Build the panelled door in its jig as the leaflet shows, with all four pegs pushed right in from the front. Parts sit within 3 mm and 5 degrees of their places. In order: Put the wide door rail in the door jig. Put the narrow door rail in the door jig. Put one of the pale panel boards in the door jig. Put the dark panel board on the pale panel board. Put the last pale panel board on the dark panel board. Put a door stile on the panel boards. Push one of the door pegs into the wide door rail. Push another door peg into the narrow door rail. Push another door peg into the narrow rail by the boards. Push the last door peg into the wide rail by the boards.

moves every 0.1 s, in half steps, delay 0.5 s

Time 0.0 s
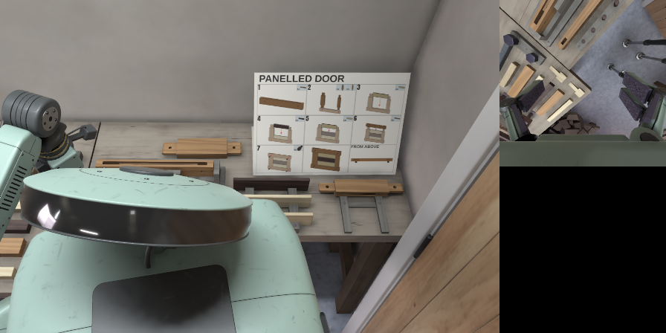C554 R417706383500600508570505429120e397682298

hold
B498502500
B494508500
B488515500
B483523500
B478529500
B474534500
B471538500
B469539500
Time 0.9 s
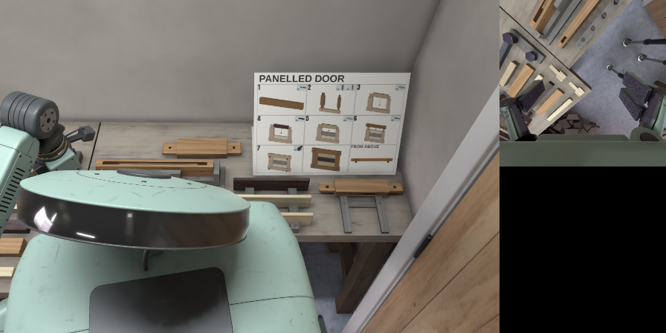C554 R416706381500600508570505428120e396682297

B469539501
B470539501
B472537500
B476531500
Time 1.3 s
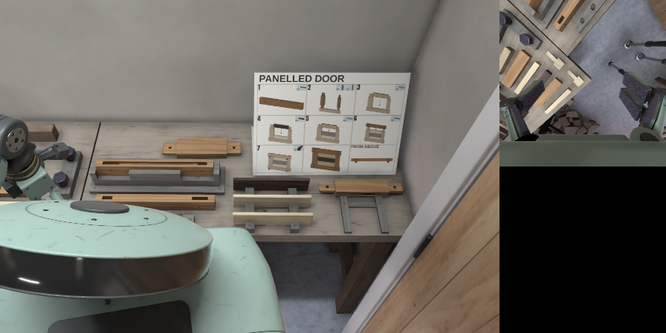C554 R405706369500600508570505429120e387682286

B481525500
B486519500
B491512500
hold
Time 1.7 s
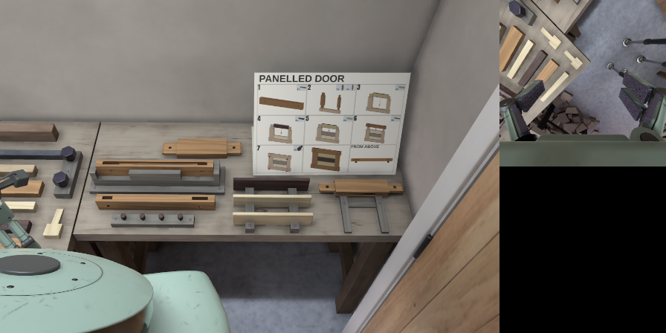C554 R390705352500600508570506429120e372682270

hold
hold
hold
hold
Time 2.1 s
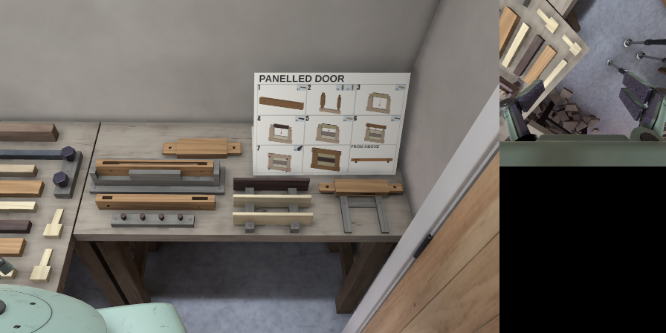C554 R382706343500600508570505429120e363682259

R507502508500496500462
R516504522497490499500
R530508542495482498500
R540512558495476498500e493464562
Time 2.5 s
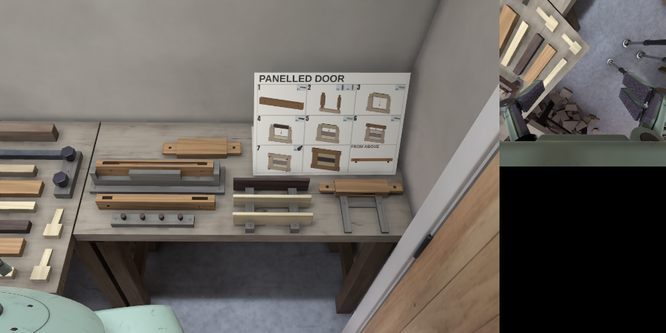C554 R382706343500600508570505429120e362682258

R550516573495470498500e484476591
R554518583494466496500e477496613
R558522590494462494500e478506627
R557522588494462494500e490502619
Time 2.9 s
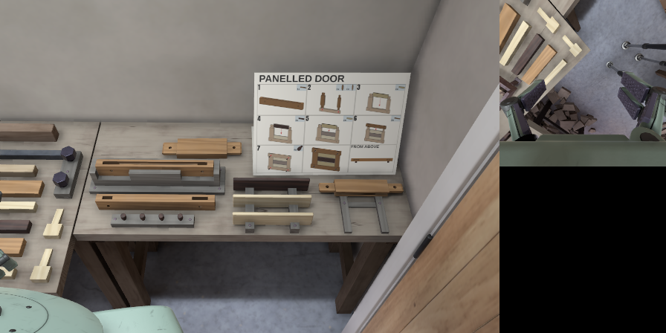C554 R384706346500600507573504432113e362681260

R555522586494464496500e507486606
R552522585494464496500e519480598
R555522586494464496500e515502605
R554522585494464496500e519508604
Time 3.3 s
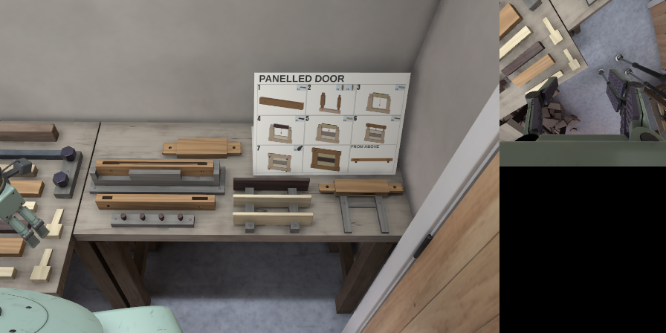C554 R394710362502600502587499451081e359675279

R553524587494462494500e525506597
R552524583494462494500e524522596
R550524580494464496500e527526590
R550524580494464496500
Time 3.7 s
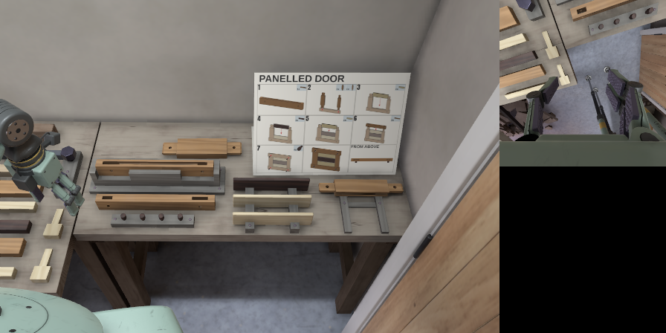C554 R406714380505600497597494477082e360673302

R552524579494462494500
R551524577494462494500
R549524576494464494500
R550524573494464494500
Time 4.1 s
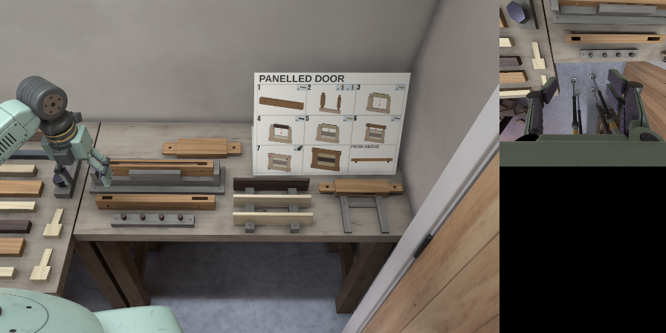C554 R418719398511599493599490504082e364676325

R549526570494464496500
R548526568494464496500
R548528568494462494500
R547528564494462494500
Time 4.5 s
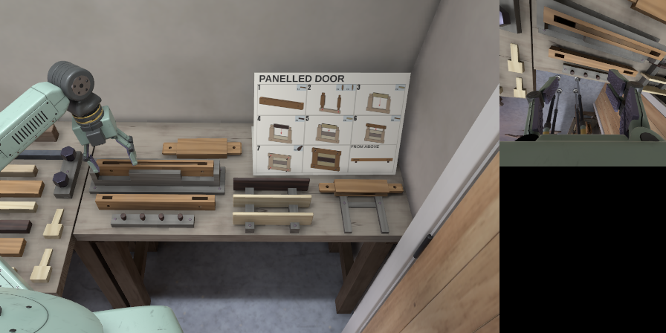C554 R429725415516598490594488532082e373678341

R545530560494464494500
R545530558494464494500
R543532554494464494500
R542532551494464494500
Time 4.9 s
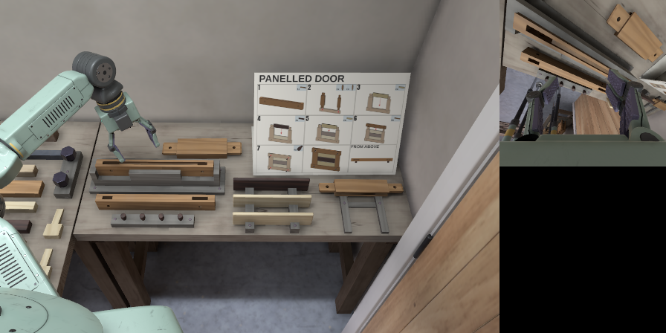C554 R440730430523597490582487556082e383681355

R541536547494462494500
R540536545494462494500
R538538539492464495500
R536538534492464495500
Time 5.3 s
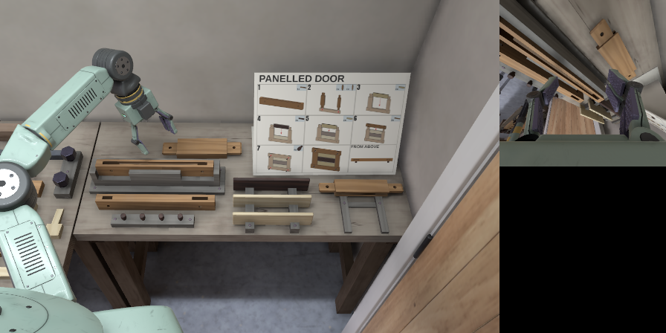C554 R450736442529595491563488577082e394686365

R534540530492464495500
R530540525494464494500
R528540518494466494500
R523538511494468496500
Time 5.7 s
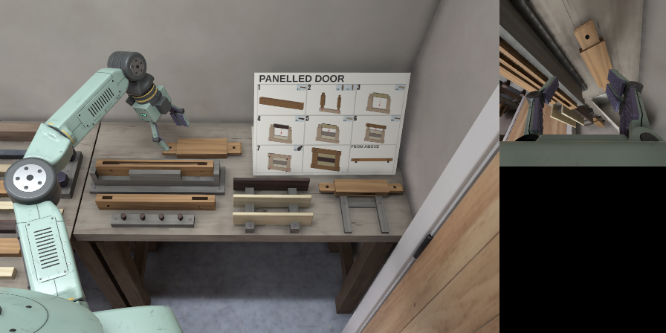C554 R458744452535593494539491592082e403691371

R517530505495476498500
R510520503497486497500
R503508501499494498500
R502502499500498500500
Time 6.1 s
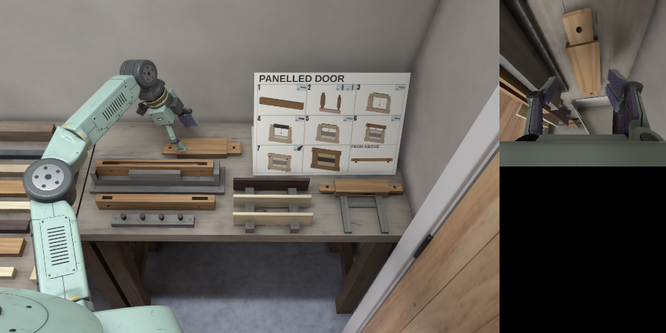C554 R466752458540592498513497599082e408696375

R500498500
hold
R500502500
R506510500
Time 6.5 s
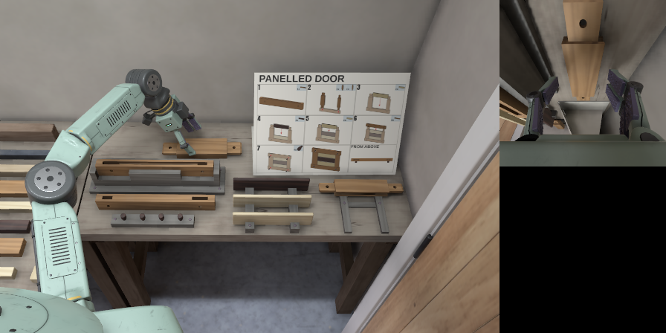C554 R469758459542591501498500600082e408699375

R511522502
R516530503
R518534502500500500460
R515526501500500500460
R506514500500500500460
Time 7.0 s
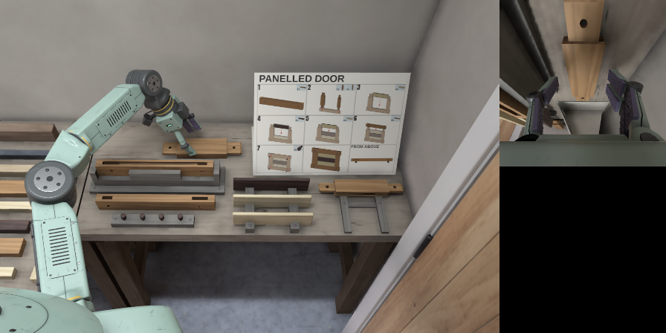C554 R469758459542591501498500600082e408699375

R502506499500498500460
R500502500500498500460
R500500500500500500460
R500500500500500500490
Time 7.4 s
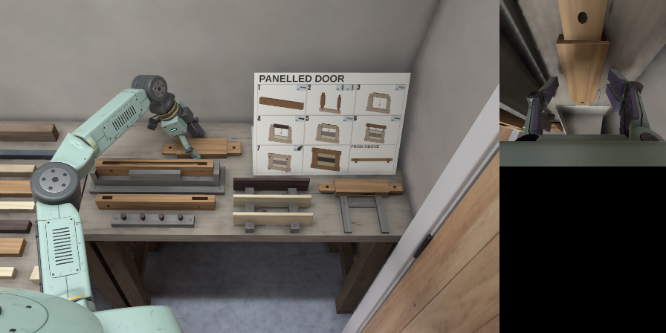C554 R472764460542591501498500600081e410702376

R500500500500500500490
R500500500500500500490
hold
hold
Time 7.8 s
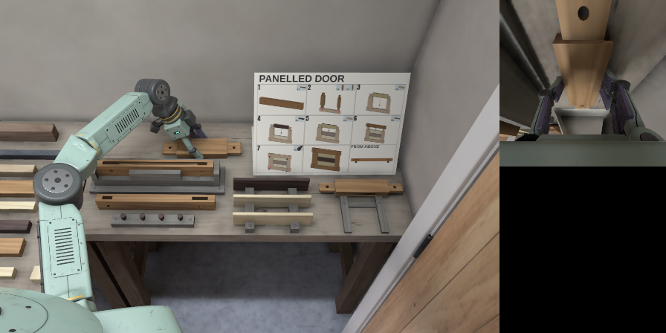C554 R473766460542591501497500600059e410703377

R500486500
R500470500500502500500
R498452501505506502500
R491442499511512507500
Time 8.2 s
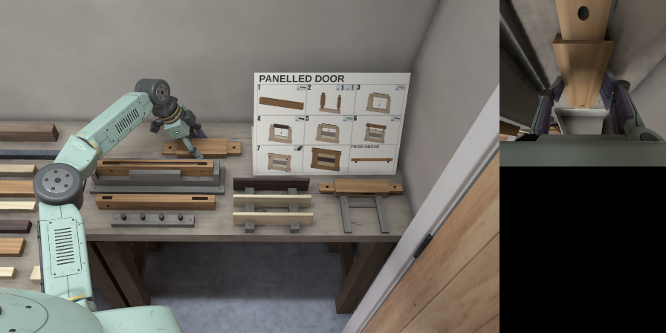C554 R473766460542591501497500600059e410703377

R482438496517520511500
R472440493520524514500
R465442491523526517500
R456442490523524517500
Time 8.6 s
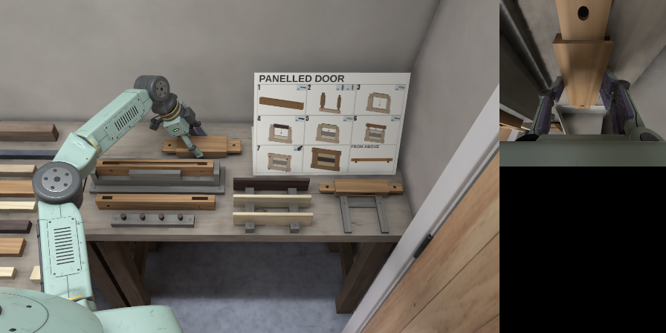C554 R473762460542591501498500600059e410702377

R451444488523524517500
R448446487523524517500
R446446486524524519500e455470463
R444446482522522520500e449492465
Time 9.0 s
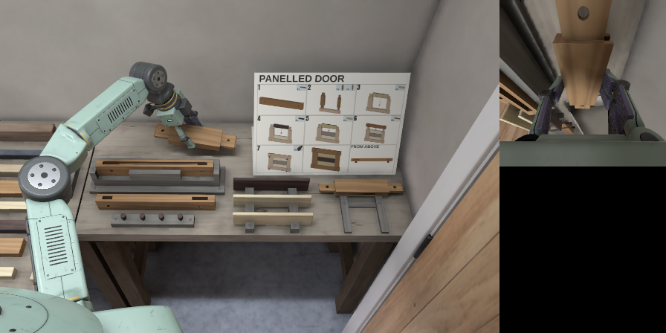C554 R468749459534594508514487598059e408693374

R442450481524522519500e444498463
R442452481524522519500e444498459
R443454478524520519500e446500456
R441456477524520519500e445506454
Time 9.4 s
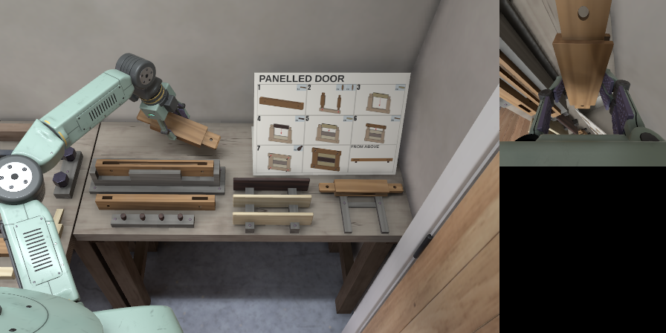C554 R458737456524595520533473590059e399683367

R442460474524522519500e444510452
R444464474525520521500e449502448
R447468472525520521500
R453472470523520522500
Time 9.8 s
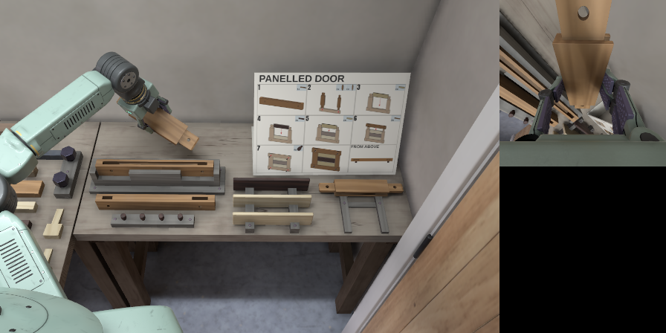C554 R446727452515593534552464578059e388681358

R455476470523520522500
R459480468525518521500
R463486469525518521500
R468490469523518523500
